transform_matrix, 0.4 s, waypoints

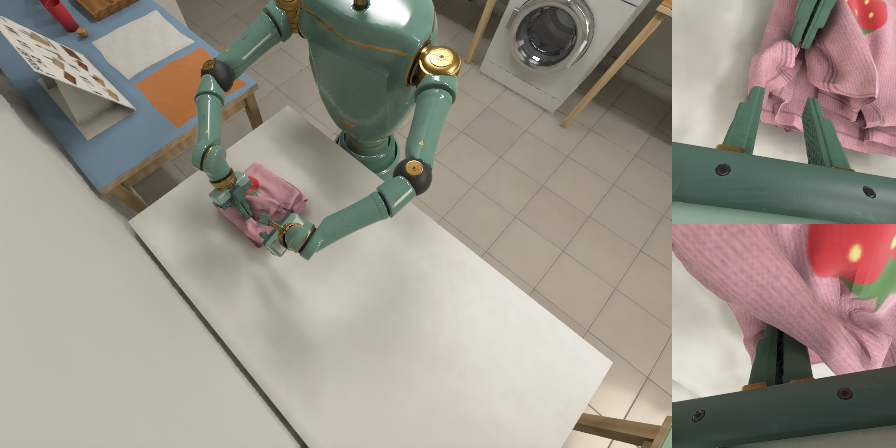R 638 -37 71, 11 39 -91, -99 2 -10, 2. L 650 71 111, 1 -74 -67, -100 0 -1, 34. Base. Camera 829 454 948, -33 -26 -91, -58 81 -2
right matrix: 0.019 -0.994 0.106 0.638 -0.921 0.024 0.390 -0.037 -0.390 -0.105 -0.915 0.071; gripper: 0.002
left matrix: -0.012 -1.000 0.007 0.650 -0.668 0.003 -0.744 0.071 0.744 -0.014 -0.668 0.111; gripper: 0.034
base: 0.000 0.000 0.000

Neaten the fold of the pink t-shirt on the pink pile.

right matrix: 0.011 -0.995 0.102 0.638 -0.923 0.029 0.384 -0.038 -0.385 -0.098 -0.918 0.071
left matrix: -0.010 -1.000 0.014 0.655 -0.670 -0.004 -0.742 0.067 0.742 -0.017 -0.670 0.103
